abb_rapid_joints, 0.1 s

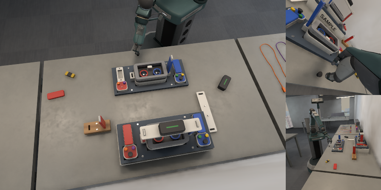R joints -27 8 139 -6 -14, 439 203 72, 12 -10 -99, 78 62 3, 19, tips 15 23 125, 15 71 125, 6 43 74. Torso joints 487. Base. Camera 806 658 826, -27 -28 -92, -77 64 3
MoveAbsJ [-27.3,7.7,138.9,-6.2,-13.9], vmax, fine, tool0;
g_MoveTo 19.1;
Set_thumb [14.7,23.0,124.7];
Set_index [15.3,70.8,125.3];
Set_middle [6.5,43.3,74.2];
Set_torso [486.5];
Set_base [0.0,0.0,0.0];

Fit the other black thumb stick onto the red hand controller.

MoveAbsJ [-27.1,10.3,141.3,-10.7,-13.9], vmax, fine, tool0;
g_MoveTo 19.3;
Set_thumb [14.8,23.1,124.7];
Set_index [15.2,70.6,125.3];
Set_middle [6.4,44.1,74.3];
